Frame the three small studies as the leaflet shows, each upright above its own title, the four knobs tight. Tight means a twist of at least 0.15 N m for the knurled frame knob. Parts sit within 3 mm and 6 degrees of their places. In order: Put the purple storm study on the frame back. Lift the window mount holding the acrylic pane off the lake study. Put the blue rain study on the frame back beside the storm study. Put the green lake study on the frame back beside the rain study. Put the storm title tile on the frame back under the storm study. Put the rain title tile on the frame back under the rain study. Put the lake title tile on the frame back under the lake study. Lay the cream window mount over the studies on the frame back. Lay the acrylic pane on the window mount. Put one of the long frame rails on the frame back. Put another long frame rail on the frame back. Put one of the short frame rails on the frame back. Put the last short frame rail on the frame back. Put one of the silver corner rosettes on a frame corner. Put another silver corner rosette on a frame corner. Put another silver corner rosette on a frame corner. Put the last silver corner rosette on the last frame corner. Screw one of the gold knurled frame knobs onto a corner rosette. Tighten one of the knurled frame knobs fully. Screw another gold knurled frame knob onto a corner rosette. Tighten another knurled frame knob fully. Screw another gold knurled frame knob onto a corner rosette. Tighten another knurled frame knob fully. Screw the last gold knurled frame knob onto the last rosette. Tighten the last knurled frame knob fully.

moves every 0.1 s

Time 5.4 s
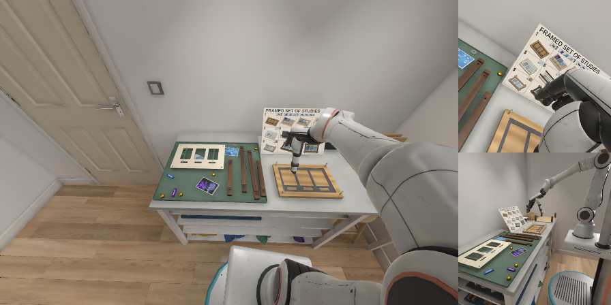C544 R568624375500600501515499599136t521485675i530648677m506649678r482650673l460647646e536533247

hold
R500501500
R500506500e500507500
R500514499e500515500
R500520499e500520500
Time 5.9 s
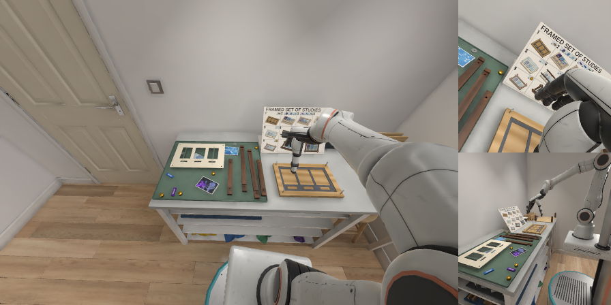C544 R568625375500600501515499599136t521485675i530648677m506649678r482650673l460647646e536534247

R501524499e500521501
R501526500e500521501
R500523500e500521501
R500520499e500521500
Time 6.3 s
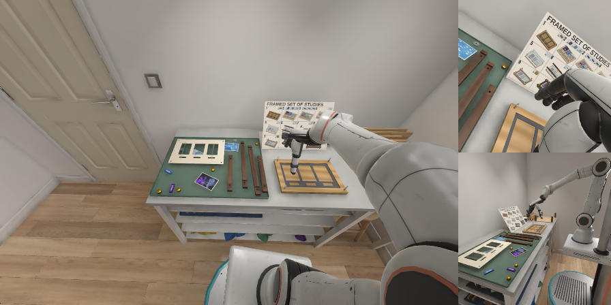C544 R568626375500600500515500599136t521485675i530648677m506649678r482650673l460647646e537533248

R500519499e500521499
R501521499e500521500
R500521500e500521500
R500521500e500521500
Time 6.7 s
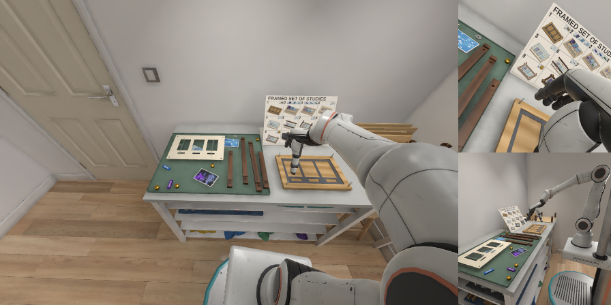C544 R568626375500600501515499599136t521485675i530648677m506649678r482650673l460647646e537533248

R500519500e500521500
R501519499e500521499
R501519499e500521499
R500517499e500521499
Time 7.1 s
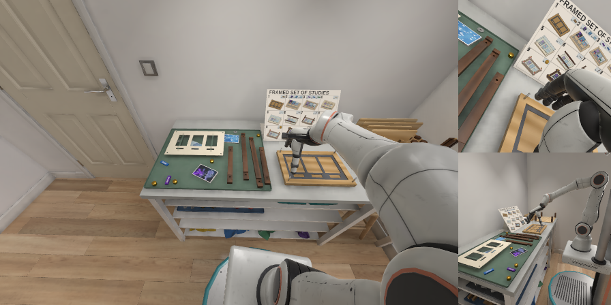C544 R568626374500600501515499599136t521485675i530648677m506649678r482650673l460647646e537533248

R500511500e499518498
hold
hold
hold
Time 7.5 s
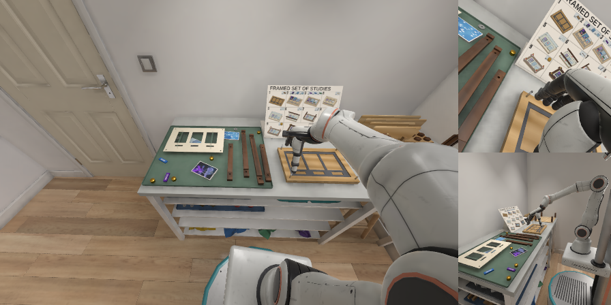C544 R568624375500600501515499599136t521485675i530648677m506649678r482650673l460647646e536533247

hold
hold
hold
Ri498500500m500488500r500497501
Ri496500500m500457491r500465500l501486506
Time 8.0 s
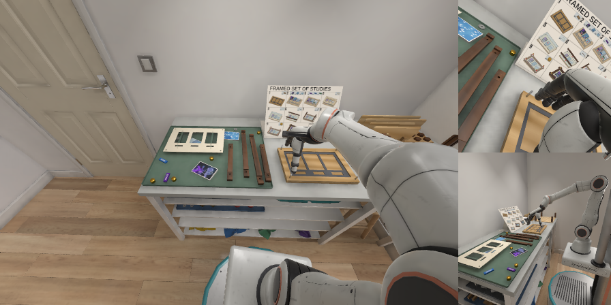C544 R568624375500600501515499599136t521485675i529648677m506646678r482649673l460647646e536533247

Ri493500499m501426462r501423476l505444506
Ri494500499m503432441r503419439l510414476
Rm505463442r503450431l508431440
Rm502489473r502485454l504469439
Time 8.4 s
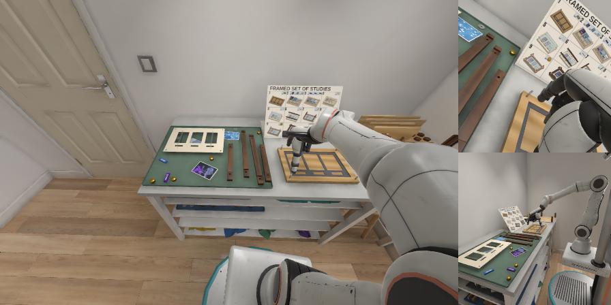C544 R568624375500600501515499599100t521484675i522648676m509563613r485557607l470554607e536533247

Rm500498488l501497469
Rm500499495r501500496l501500492
Rm500500495r501500497l501500497
Rr500500497
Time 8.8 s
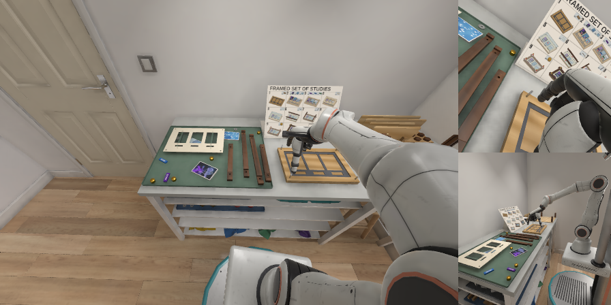C544 R568624375500600501515499599099t521484675i522648676m509562606r486556598l470554589e536533247

R496500500500498500500t500505501i500487502r500501495l500501496
R489500501500496500500t500511501i500482502r500501497l500501497
R477500503500491500500t500512501i500483501
R464500506500486500500t500513500i500487500
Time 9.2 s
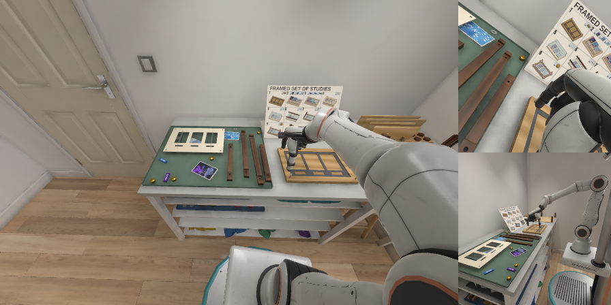C544 R561624376500600500505499600078t522496677i522629678m509562606r486557594l470555585e537533247

R452501508500481500500t500512500i500487500
R444501509500478501500t500512500i500487500
R440501510500476502500t500513500i500487500
R438501510500475502500t500512500i500488500
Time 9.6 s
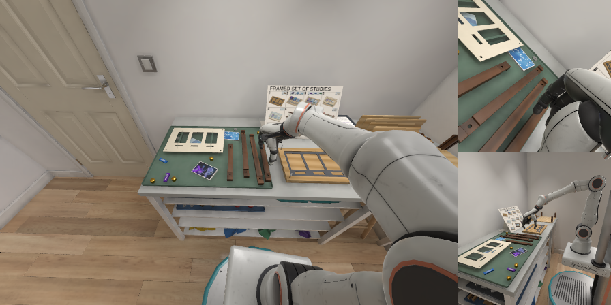C544 R537625380501600500472500596053t522513677i522612678m509562606r486557594l470555585e539532251

R438502510500476502500t500511500i500488500
R438502510500476502500t500511500i500489500
R439501510500476502500t500510500i500495500
R438501510500475502500t500510500i499496500
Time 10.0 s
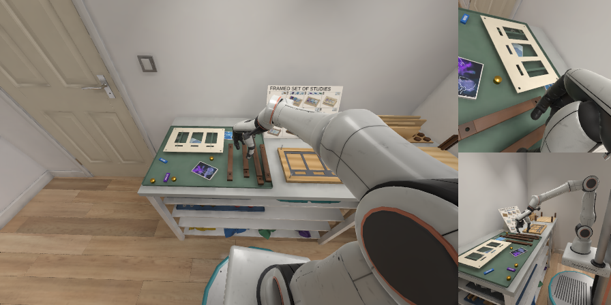C544 R510625385502600500439501580034t522526677i522601678m509562605r486557594l470555585e540532262

R438501510500475503500t500510500i499496500
R439501510500476503500t500503499i500495499r500500499l500500499
R439501510500476503500t501514497i502482496m500500497r500501497l500500497
R439501509500476502500t500503500i500499500m500500501r499500500l501500500
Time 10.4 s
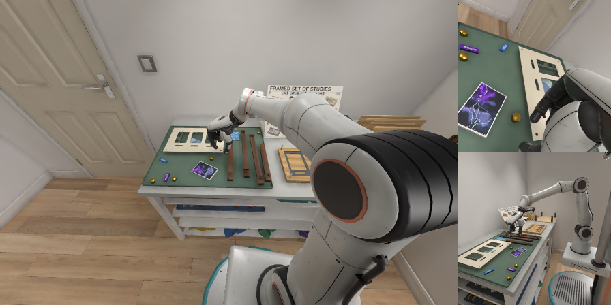C544 R487626389502600499417502556022t522534676i522593677m509562605r486557593l469556584e536534278

R439501509500476502500t500507499i500495499m500500499r499500500l501500500
R439501509500476502500t501517496i502486496m500500496r500501497l501501497
R442503509500477503500t500499501i500502501m500500501r500500501l500500501
R447506509500479503500t499492503i498511503
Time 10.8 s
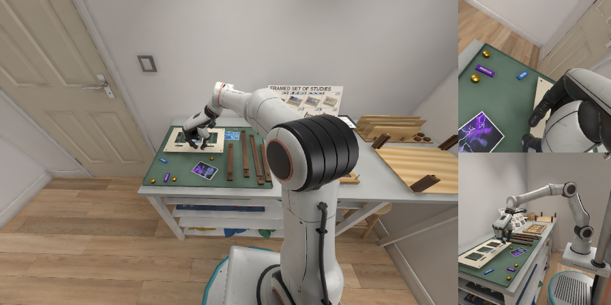C544 R458627393501600499402501519009t522544675i523587676m509562604r486557592l470556583e527541296

R458510507500484502500t499488503m500500503l500500502
R470513504501489502500
R483514501501493502500l501500500
R494511500
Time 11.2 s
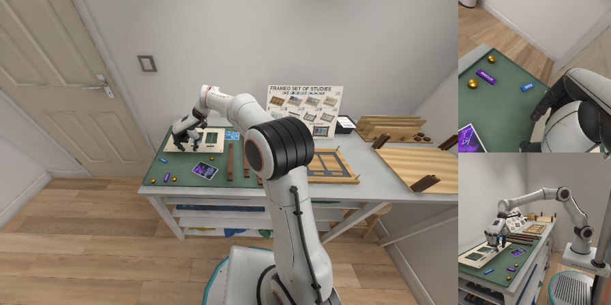C544 R447632395501600500400501504021t521536676i521597678m509562605r486557594l470556584e520549306

R499507500
hold
R501500499
R501499499
hold
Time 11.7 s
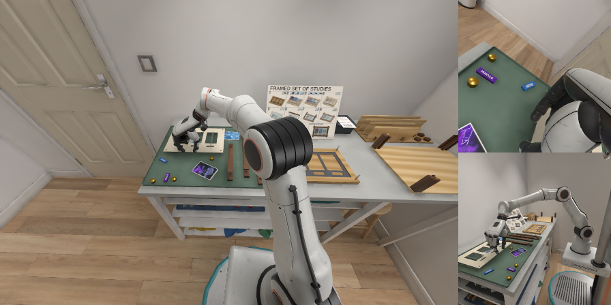C544 R446634395500600500400500504021t521536676i521597678m509562605r486557594l470556585e520549307

hold
hold
R501498498
hold
hold
R501499499
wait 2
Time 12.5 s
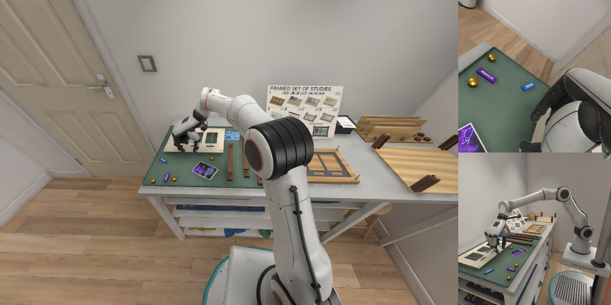C544 R447634395500600500400500504021t521536676i521597678m509562605r486557594l470556585e520549307

R502503500
R503509501
R503517502
R504520503500500500500
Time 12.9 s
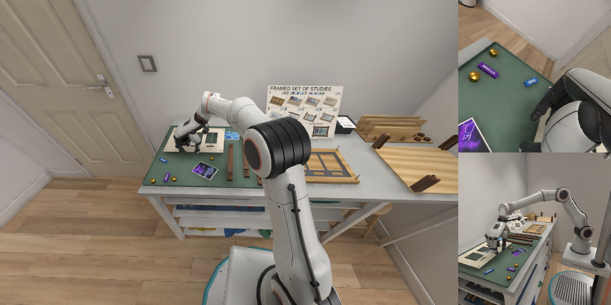C544 R447639396500600500400500504021t521536676i521597678m509562605r486557594l470556585e519550308

R504517506
R503511510
R502504513
R502501514
